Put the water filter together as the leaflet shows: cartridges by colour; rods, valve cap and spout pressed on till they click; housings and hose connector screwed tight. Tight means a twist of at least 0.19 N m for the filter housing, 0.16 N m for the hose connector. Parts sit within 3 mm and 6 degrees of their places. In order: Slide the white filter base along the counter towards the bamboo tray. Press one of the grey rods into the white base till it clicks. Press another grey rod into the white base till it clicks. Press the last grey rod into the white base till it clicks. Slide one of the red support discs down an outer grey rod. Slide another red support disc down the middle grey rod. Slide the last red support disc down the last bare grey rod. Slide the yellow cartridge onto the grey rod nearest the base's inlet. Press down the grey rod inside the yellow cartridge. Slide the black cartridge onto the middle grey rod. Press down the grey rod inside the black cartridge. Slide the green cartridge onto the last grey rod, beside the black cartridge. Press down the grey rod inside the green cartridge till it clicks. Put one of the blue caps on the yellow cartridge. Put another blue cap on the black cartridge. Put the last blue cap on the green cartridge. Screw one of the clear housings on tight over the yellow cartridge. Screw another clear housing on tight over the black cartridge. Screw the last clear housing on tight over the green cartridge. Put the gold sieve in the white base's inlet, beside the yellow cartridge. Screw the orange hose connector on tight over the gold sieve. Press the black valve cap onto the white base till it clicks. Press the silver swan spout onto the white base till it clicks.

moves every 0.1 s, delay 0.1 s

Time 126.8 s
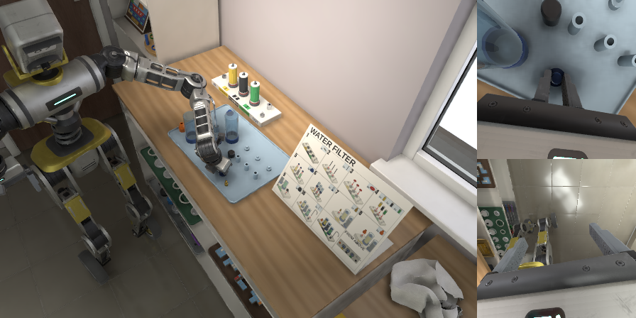C548 R348706397500600500433500426110e276653391 L486774482522593530581500442017e458710535

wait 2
L500496500
L500490500
L500474500
L500460501
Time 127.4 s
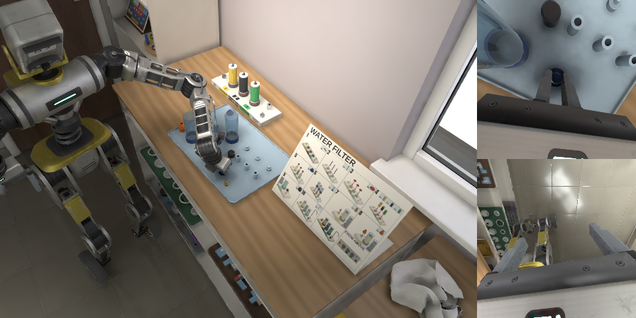C548 R348706397500600500433500426110e276653391 L486772482522593530581500442017e458710535

L500451502e507478505
L501450505e507476506
L501454513501501500500e506472513
L501462522e504469521
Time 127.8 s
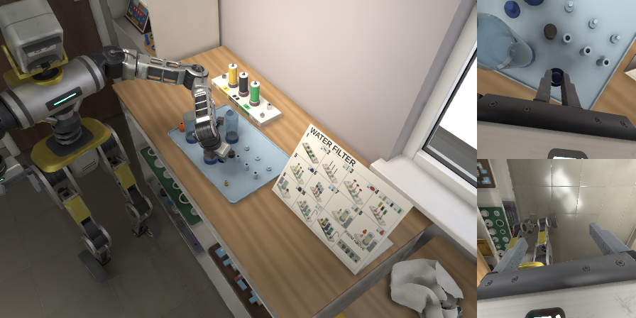C548 R348706397500600500433500426110e276653391 L486752483522593530581500442017e461701537

L502471533500502500500e499474532
L503479543500503500500
L503484550500504501500
L504486552500504501500
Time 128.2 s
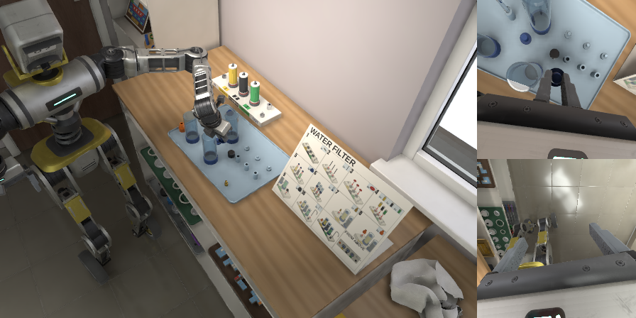C548 R348706397500600500433500426110e276653391 L487739497523593530579499439017e460691551

L504487553500504500500
L504487554501504500500
L503487554501504500500
L503487553500503500500
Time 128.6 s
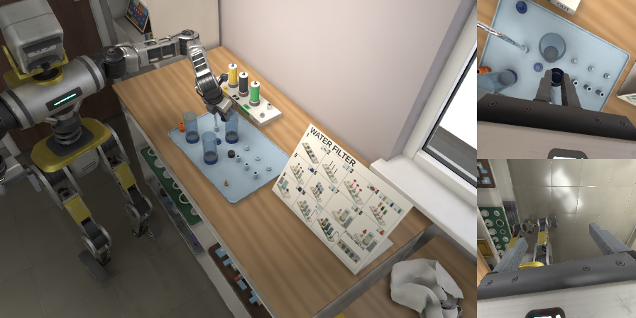C548 R348706397500600500433500426110e276653391 L488733520525593528575500434017e451685572

L504488553500503500500
L504489554500504500500
L504490554500504500500
L503492554501504500500
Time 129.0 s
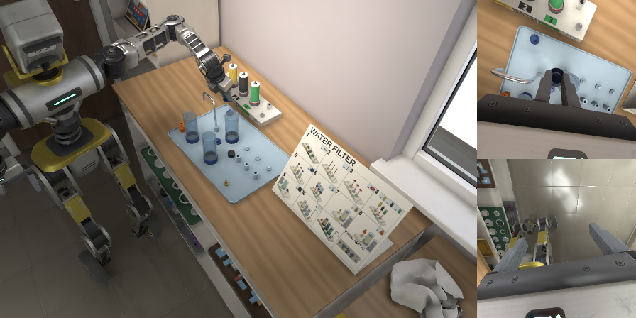C548 R348706397500600500433500426110e276653391 L490728543526593526571500430017e436679589

L503494554501504500500
L504497554500504500500
L504499554500504500500e468495514
L504501554500504499500
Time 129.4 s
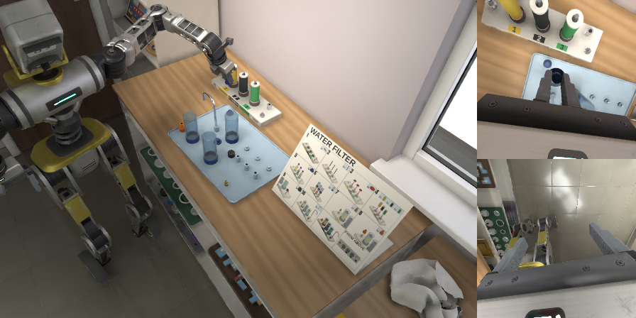C548 R348706397500600500433500426110e276653391 L492725567528593525567500426017e420673598

L504504554500504499500
L503506555501504500500
L503507555501504500500
L503507554500504500500e490503503
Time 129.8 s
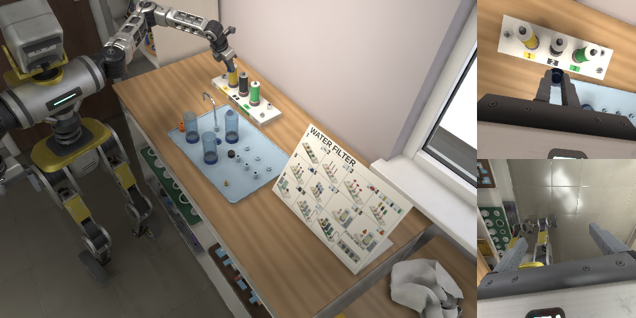C548 R348706397500600500433500426110e276653391 L493727591529593523562500422017e409672602

L503507552500504500500e492508503
L503508547500503500500
L502510531501502499500
L501512514
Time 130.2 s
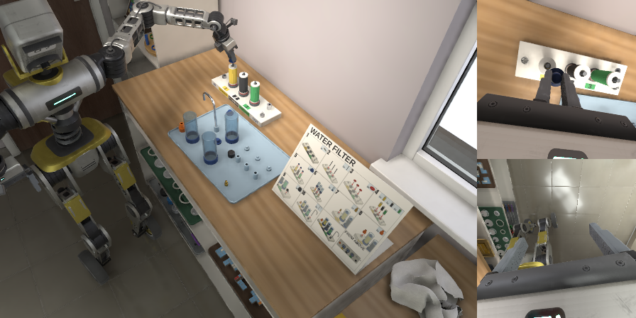C548 R348706397500600500433500426110e276652391 L495730613530593521558500418017e406674603

L501508505501501500500
hold
hold
hold
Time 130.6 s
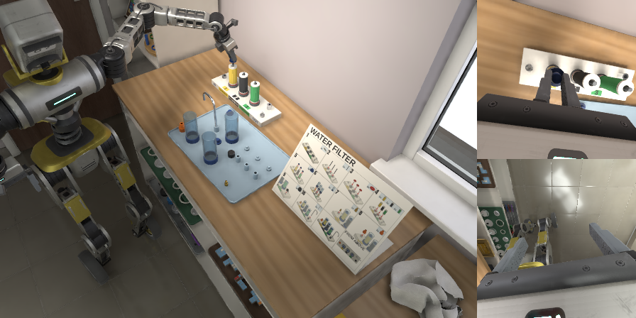C548 R348706397500600500433500426110e276653391 L495734617531593522557500418017e406675603

hold
L499505499
L499509499
L500509500499500500500
L500507500
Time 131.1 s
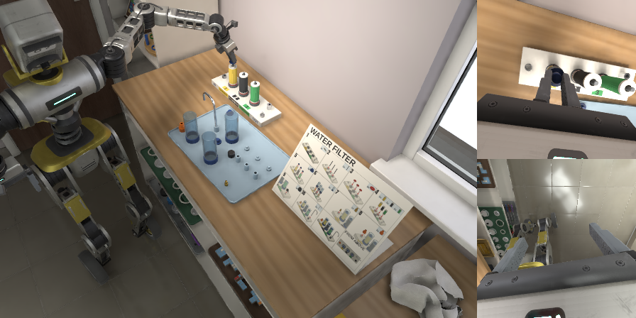C548 R348706397500600500433500426110e276653391 L495735617531593522557500418017e406675603

hold
hold
hold
L500500500500500500515
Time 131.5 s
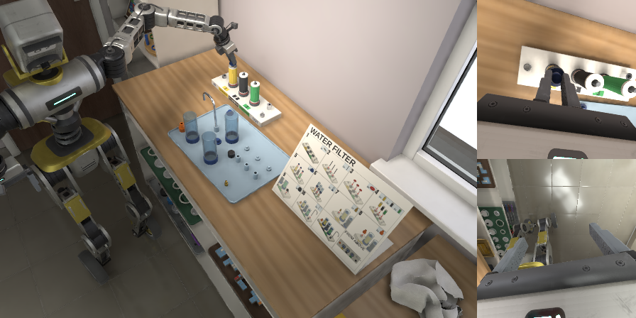C548 R348706397500600500433500426110e276652391 L495737617531593521557500418017e406675603

hold
hold
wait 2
L500497500
L500493499
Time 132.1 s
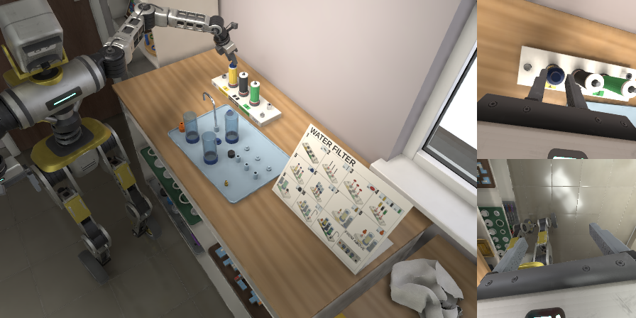C548 R348706397500600500433500426110e276652391 L495737617531593521557500418032e406675603

L499486494500500501500
L498484487
L497497472498500502500
L496515459497500504500e508501498
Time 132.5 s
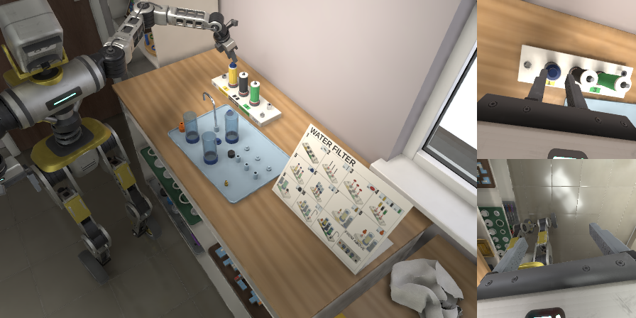C548 R348706397500600500433500426110e276652391 L494732614530593521557500418032e406673603

L496524453497500505500e510505498
L496524452497500505503
L495523452497500504500
L495525453497500504500
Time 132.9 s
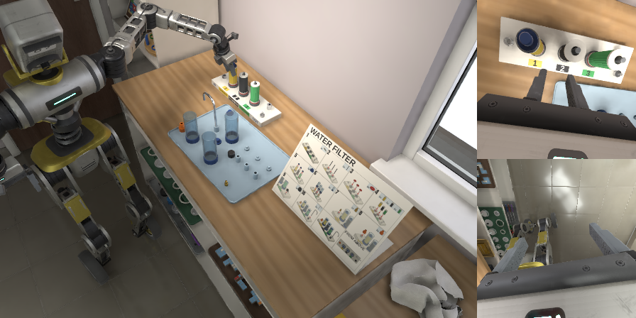C548 R348706397500600500433500426110e276652391 L493740595524596517557500418035e410674602

L496527457497500504500
L496531463497500504500
L497534473498500503500
L498535483e518508492
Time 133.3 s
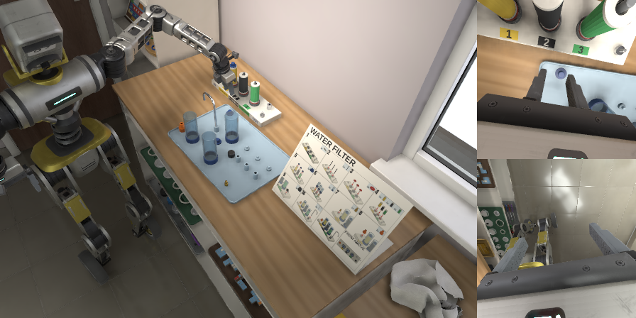C548 R348706397500600500433500426110e276652391 L491752576519597513557500418035e419675599

L500529491499500501500
L500520496
L499510500
L500503500
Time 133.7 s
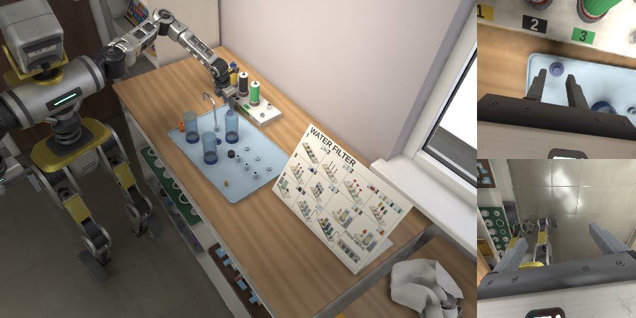C548 R348706397500600500433500426110e276653391 L490765571517598512557500418035e425678596

hold
L500500500
L500501500
L502505500
L504511501
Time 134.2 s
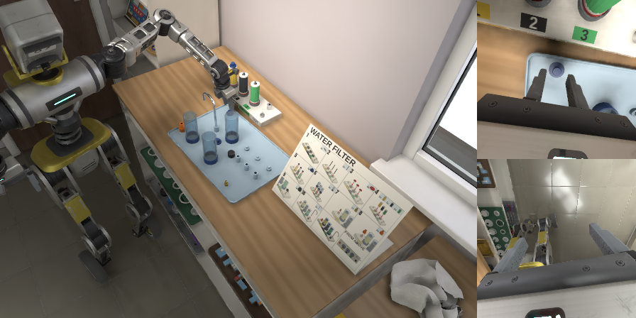C548 R348706397500600500433500426110e276653391 L490766571517598512557500418035e425678596

L503516501
L501518499
L500513500
L500506500
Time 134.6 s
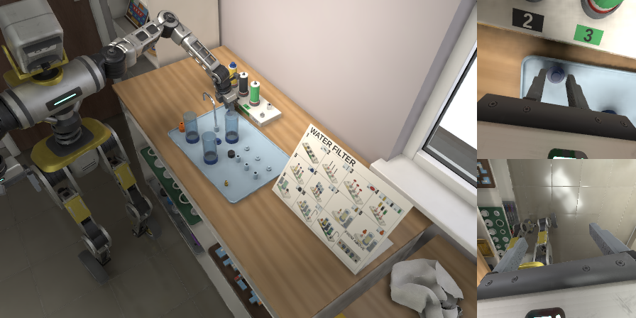C548 R348706397500600500433500426110e276653391 L491773571517598512557500418035e429679594

hold
hold
L500500500500500500473
hold
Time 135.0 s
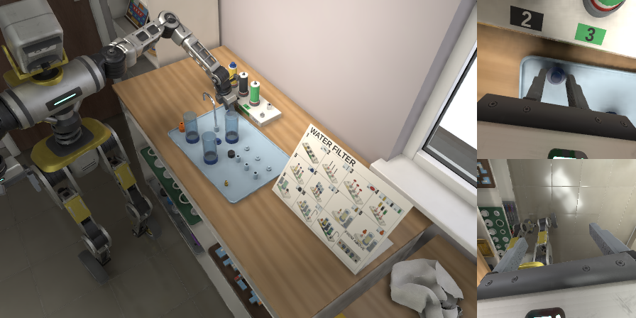C548 R348706397500600500433500426110e276653391 L491773571517598512557500418034e429679593

hold
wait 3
L500497500
L500490500
L501476502500501500500
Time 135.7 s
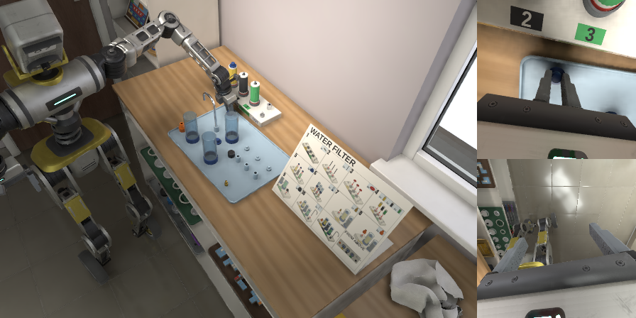C548 R348706397500600500433500426110e276653391 L491773571517598512557500418018e429679593

L503462506500502500500
L507454512500503500500e481497510
L510452517500505500500e484499508
L512454521500505500500e487498506
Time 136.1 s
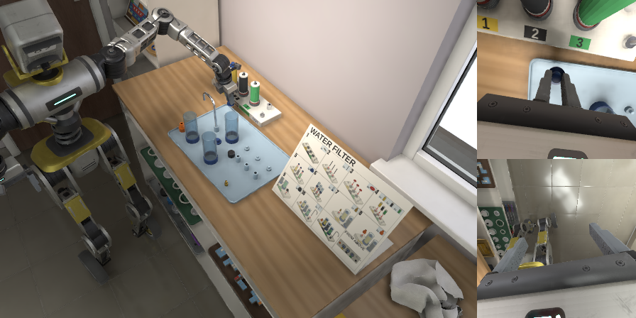C548 R348706397500600500433500426110e276653391 L493758574517598511554500416018e423677597

L514458525500505500500e493498503
L517463530500505500500e498501501
L520468534500505500500e504501498
L521474536500505500500e511501495
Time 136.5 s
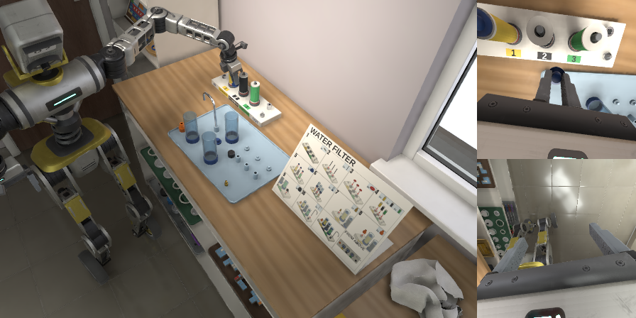C548 R348706397500600500433500426110e276653391 L499740585518598510548500412018e420677598

L519481534501505500500e513502494
L513493523e508504496
L507503511e506502497
L503505504
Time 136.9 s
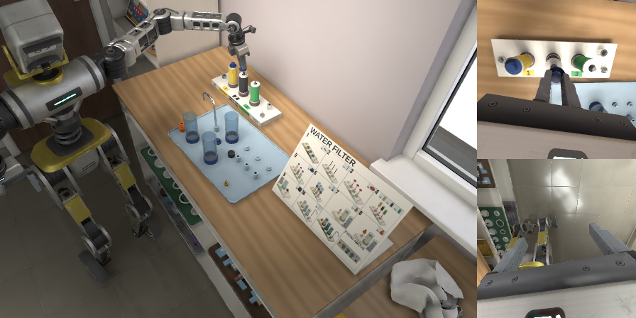C548 R348706397500600500433500426110e276653391 L506731598518598508542500409018e424678596

L501502501500501500500
hold
hold
hold
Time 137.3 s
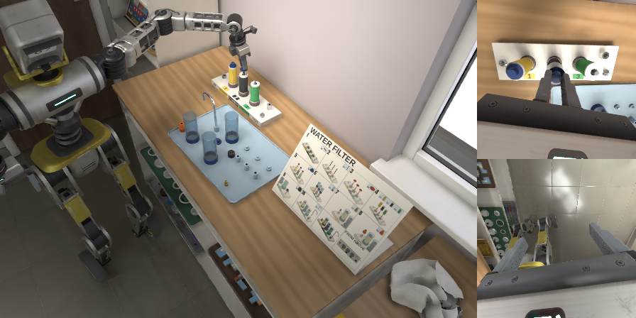C548 R348706397500600500433500426110e276653391 L507733599519598508541500409018e425678596

hold
L500505500
L500509500
L500509500
L499507500
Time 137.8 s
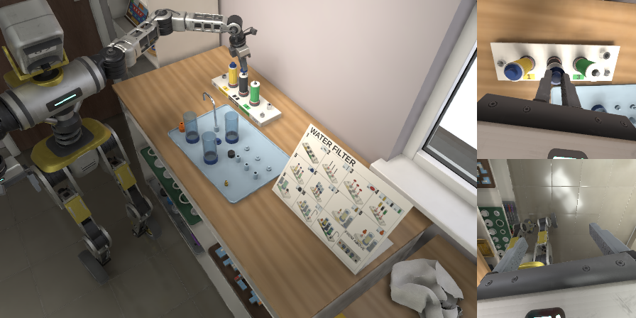C548 R348706397500600500433500426110e276653391 L507735599519598508541500409018e425678596

L500504500
hold
L500500500
hold
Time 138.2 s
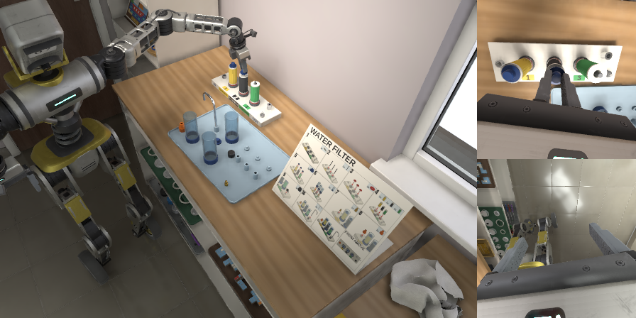C548 R348706397500600500433500426110e276653391 L507737599519598508541500409018e425678596

L500500500500500500514
hold
hold
hold
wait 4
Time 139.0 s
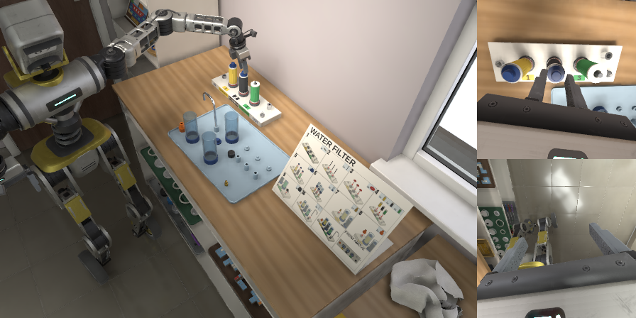C548 R348706397500600500433500426110e276653391 L507737599519598508541500409032e425678596

hold
L500498500
L499495499
L498486496500499500500
L496479489500498500500
L490486472500496500500
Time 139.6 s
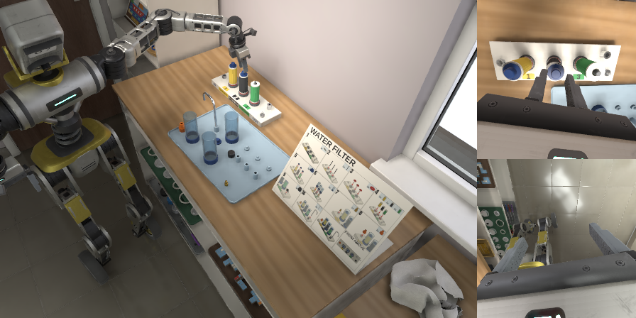C548 R348706397500600500433500426110e276653391 L507734599519598508542500409032e424678596

L484497457500494500500
L482503450500493500500e494499503
L482503449500493500503e501502500
L482503449500493500500e505503498
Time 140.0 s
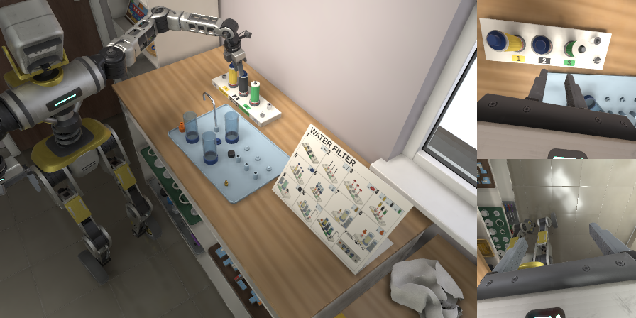C548 R348706397500600500433500426110e276653391 L501731582519598510549500413032e422676597

L481504449500494501500
L481503449499494501500
L482503449499493501500
L482503449499493500500
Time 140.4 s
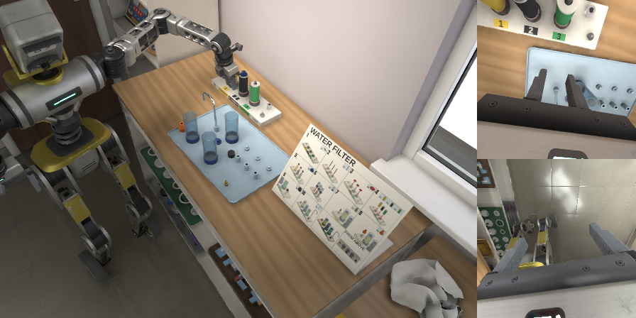C548 R348706397500600500433500426110e276653391 L493732560517598512557500418035e425677596

L482504450500493500500
L483507453500493500500
L485511457500494501500
L487518465499495501500
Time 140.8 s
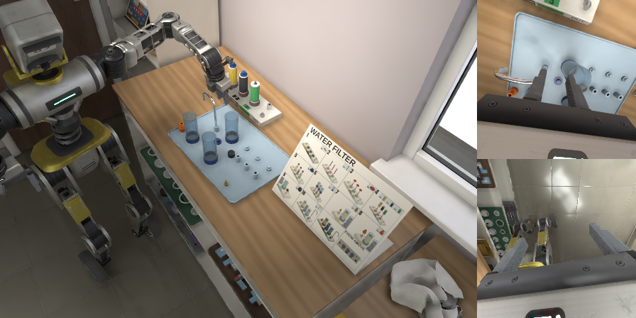C548 R348706397500600500433500426110e276653391 L485734539516598514565500424035e434679590

L490526473499496500500
L493535482
L496542488500499500500
L498547495
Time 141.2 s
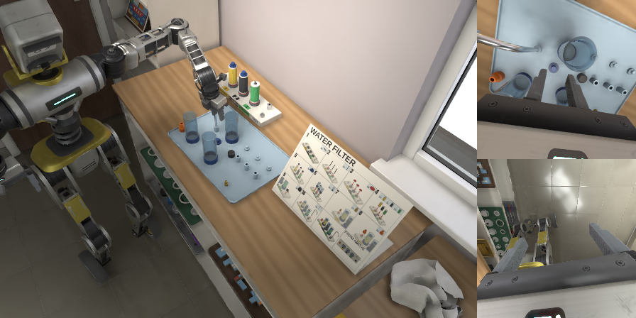C548 R348706397500600500433500426110e276653391 L481745527515598514570500428035e442682583

L499546499
L500536500
L500524500
L500511500
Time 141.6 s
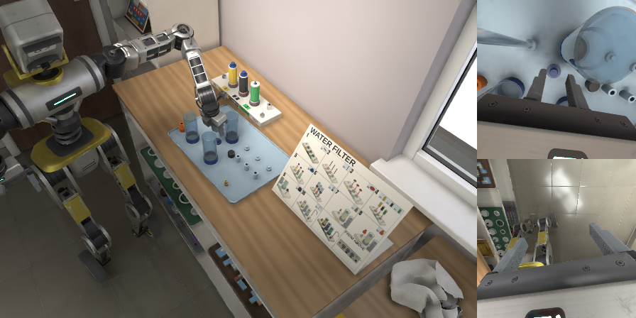C548 R348706397500600500433500426110e276653391 L480763525515598515570500429035e445685579

hold
L500500500
hold
L500501500
L498505500
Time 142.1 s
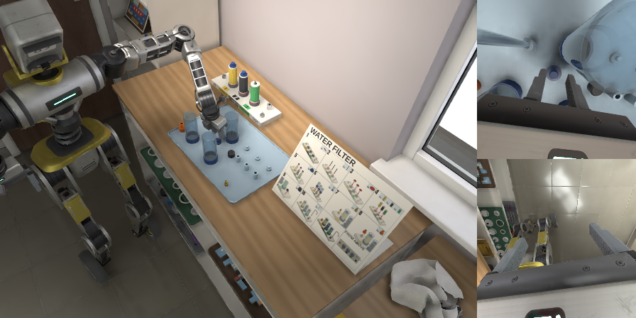C548 R348706397500600500433500426110e276653391 L480766525515598515570500429035e446686579

L496510500
L496516500
L499518500
L500513500
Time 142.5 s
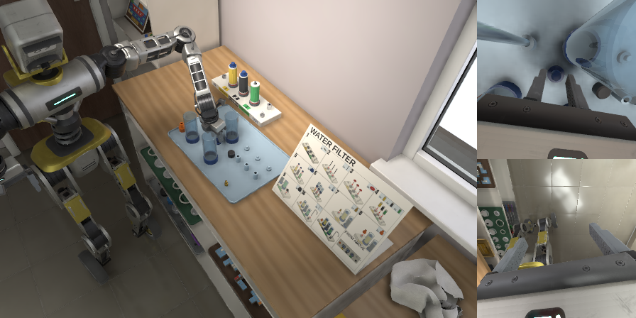C548 R348706397500600500433500426110e276653391 L479772525515598515570500429035e446687578

L500507500
L500502500
hold
L500500500500500500474
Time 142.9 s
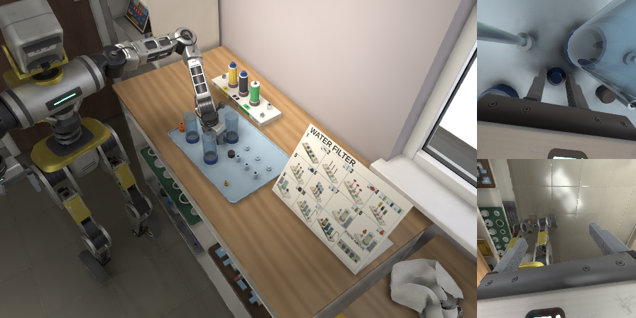C548 R348706397500600500433500426110e276653391 L479774525515598515570500429035e447688577

L500500500
hold
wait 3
L500496500
L500489500
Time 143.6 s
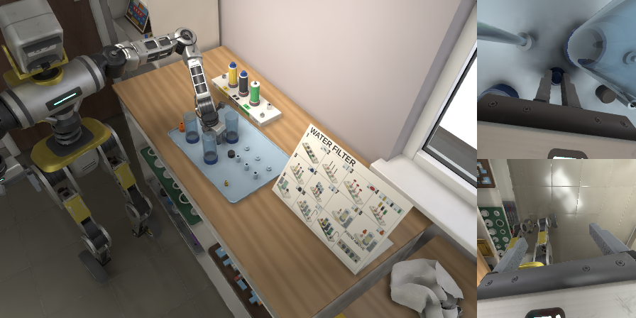C548 R348706397500600500433500426110e276653391 L479774525515598515570500429017e447688577

L500475500
L500462500
L500453500
L500450500
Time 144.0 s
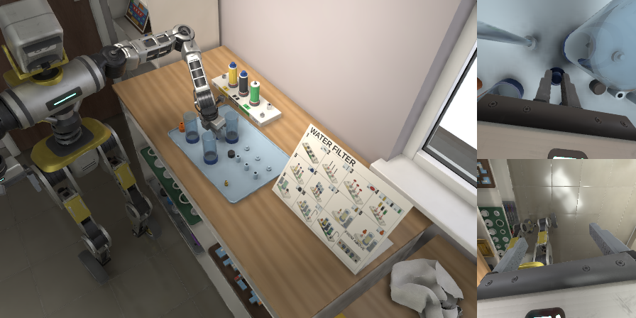C548 R348706397500600500433500426110e276653391 L479764525515598514570500429017e445685580

L502451502
L504455506
L508461511500501501500
L512468516
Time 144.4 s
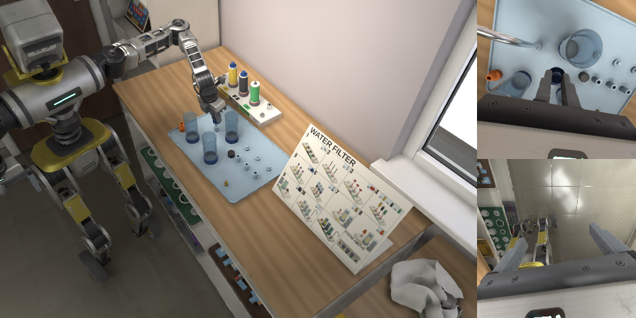C548 R348706397500600500433500426110e276653391 L480743526515598514570500429017e441681584

L516475522500502500500e491498509
L519482527e490499509
L524489533500503500500e490499510
L527495538500504500500e489498509
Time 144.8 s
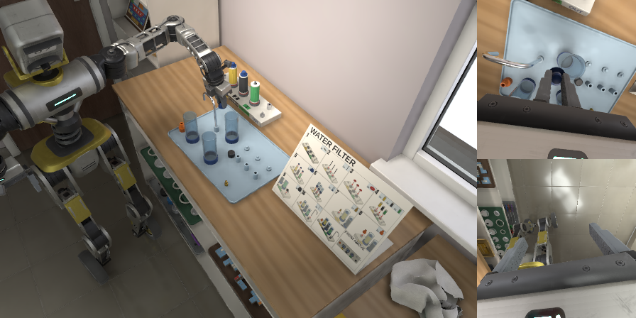C548 R348706397500600500433500426110e276653391 L486732535515598514568500427017e437680587

L529499542500504499500
L530501543501503499500
L531501542501503499500
L531500542500504499500
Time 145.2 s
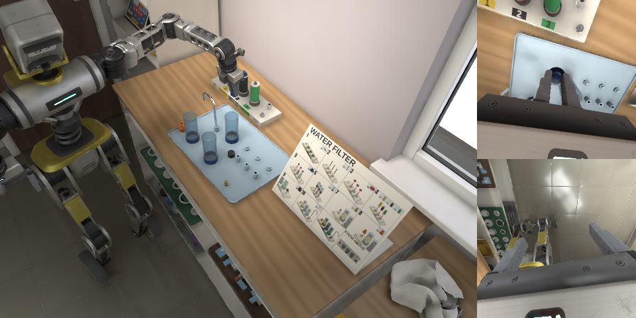C548 R348706397500600500433500426110e276653391 L498730553516598513564500423017e433679591

L531500543500504500500
L530501543501504500500
L529502540501504499500
L526503535501503499500
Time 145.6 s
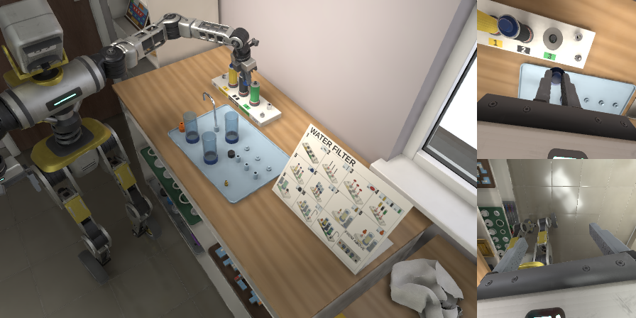C548 R348706397500600500433500426110e276653391 L512731571516598512559500420017e435679589

L517506523500502499500
L508509511
L503507503
hold
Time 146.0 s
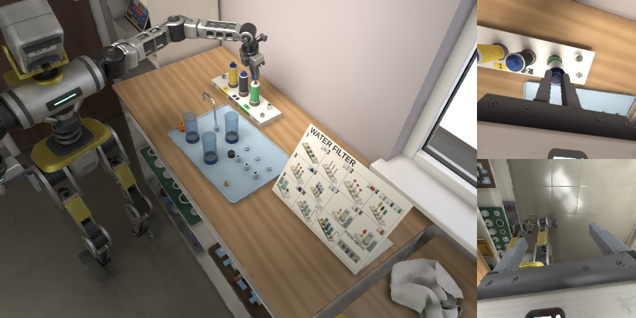C548 R348706397500600500433500426110e276653391 L519733582517598511557500418017e438680586

hold
hold
L500505500
L500509500
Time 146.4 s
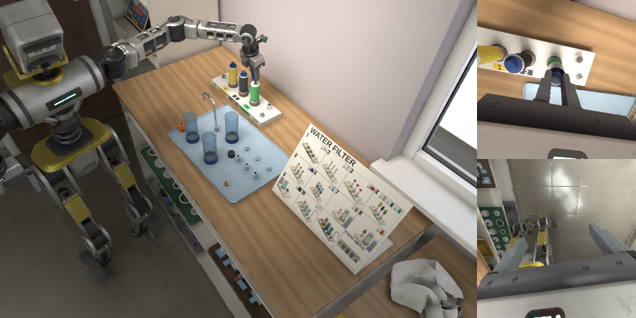C548 R348706397500600500433500426110e276653391 L520734582517598511557499418017e439680586

L500510500
L501507499
hold
L500501500
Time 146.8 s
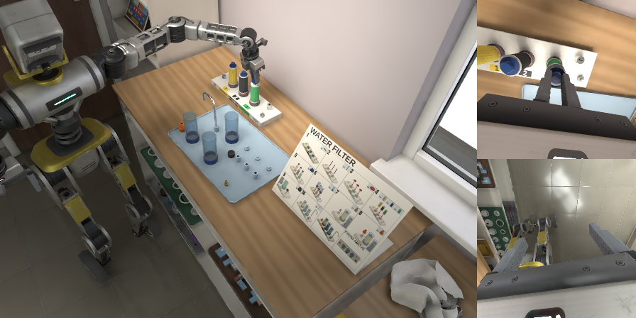C548 R348706397500600500433500426110e276653391 L520738582517598511557500418017e439680586

hold
hold
L500500500500500500515
hold
hold
